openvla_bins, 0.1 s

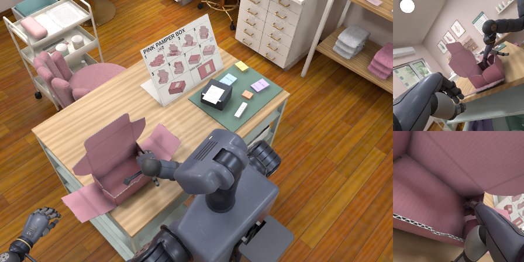R -203 175 1560, 16 53 83, -51 -67 53, 96, tips 12 -33 109, 21 124 111, 7 127 111, -15 122 112, -28 118 91. L -518 324 1345, 21 -2 98, -31 95 9, 5, tips 15 -36 125, 21 -58 126, 4 -56 126, -12 -59 122, -28 -61 109. Base. Camera 2233, 3 -59 -81

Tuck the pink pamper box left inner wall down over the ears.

128 128 128 128 128 128 255 128 128 128 128 128 128 128 128 128 128 128 128 128 128 128 128 134 138 133 129 126 0 128 126 128 128 130 128 128 128 128 128 130 128 128 130 128 128 128 128
